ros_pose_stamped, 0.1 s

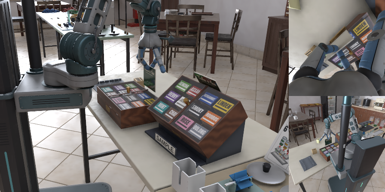R 447 114 204, 1 1 -100, -96 -26 -1, 0, tips 0 -7 156, 125 0 137, 0 10 156, -126 0 137. Base. Camera 173 -1215 594, 17 91 -37, 98 -18 1
pose: {position: {x: 0.4472, y: 0.1142, z: 0.2045}, orientation: {x: -0.795, y: 0.607, z: 0.000, w: 0.006}}
gripper: {position: 0.0000}
thumb: {thumb_x: 0.0000, thumb_y: -0.0067, thumb_z: 0.1564}
index: {index_x: 0.1255, index_y: 0.0000, index_z: 0.1367}
middle: {middle_x: 0.0000, middle_y: 0.0100, middle_z: 0.1563}
ring: {ring_x: -0.1256, ring_y: 0.0000, ring_z: 0.1366}
base: {forward: 0.0000, left: 0.0000, turn_left: 0.000}

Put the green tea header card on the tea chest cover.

pose: {position: {x: 0.4491, y: 0.1150, z: 0.1939}, orientation: {x: -0.795, y: 0.607, z: 0.002, w: 0.003}}
thumb: {thumb_x: 0.0000, thumb_y: 0.0098, thumb_z: 0.1457}
index: {index_x: 0.1258, index_y: 0.0000, index_z: 0.1365}
middle: {middle_x: 0.0000, middle_y: -0.0161, middle_z: 0.1380}
ring: {ring_x: -0.1259, ring_y: 0.0000, ring_z: 0.1364}
